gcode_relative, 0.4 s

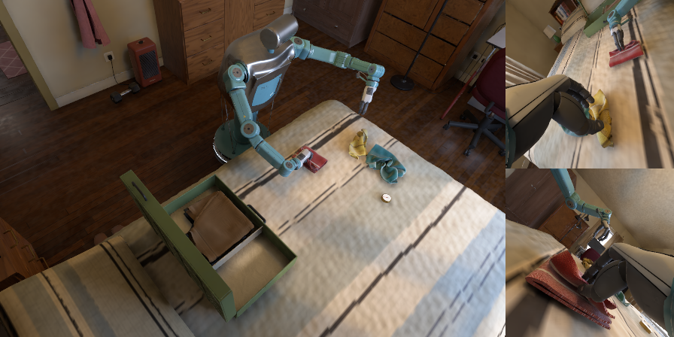R 635 -96 41, 1 66 -75, 2 75 66, 4, tips 15 28 124, 20 47 124, 4 47 125. L 651 295 206, 0 -1 -100, -57 82 -1, 40, tips 15 -20 124, 21 -74 125, 4 -74 125. Base. Camera 1217 -1179 1409, -42 45 -79, 67 74 7

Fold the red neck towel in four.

T1 G91 G1 X-0.2 Y-2.5 Z-0.7 A0.2 B-0.1 C0.0 S0.0
